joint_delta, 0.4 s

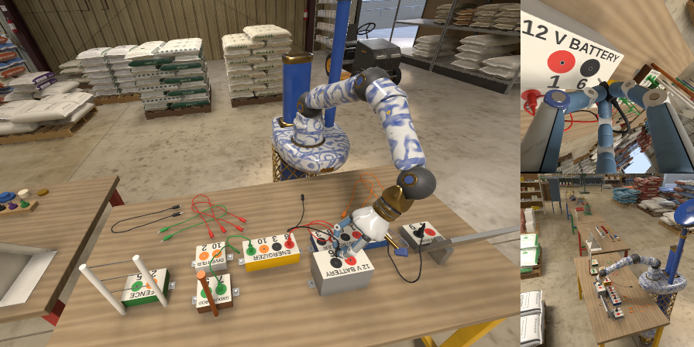R joints -18 57 -26 67 -16 61 100, 649 -98 160, 0 -58 -82, 1 -82 58, 8, tips 0 -10 143, 12 4 145, -12 3 145. Torso joints 581. Base. Camera 1001 -339 714, -80 9 -60, 15 99 -6

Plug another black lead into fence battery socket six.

R500504500501501495502492t500501499i490498496m510499495 B500500500
